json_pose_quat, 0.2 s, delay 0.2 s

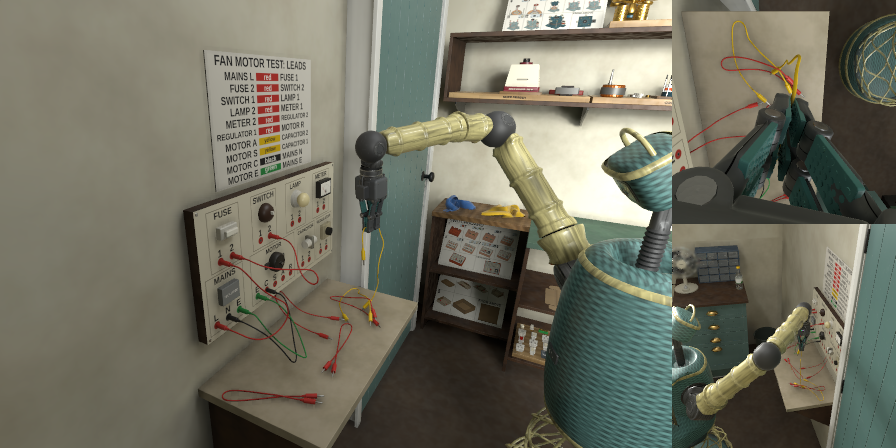R 691 -183 1097, -5 -6 -100, -82 57 0, 2. Base. Camera 617 921 1500, 15 -93 -34, -99 -17 2
{"arm": {"position": [0.691, -0.183, 1.097], "rotation": [0.035, 0.461, -0.887, 0.017], "gripper": 0.002}, "base": [0.000, 0.000, 0.000]}

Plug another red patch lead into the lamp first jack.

{"arm": {"position": [0.745, -0.132, 1.095], "rotation": [0.027, 0.510, -0.860, 0.021], "gripper": 0.000}}
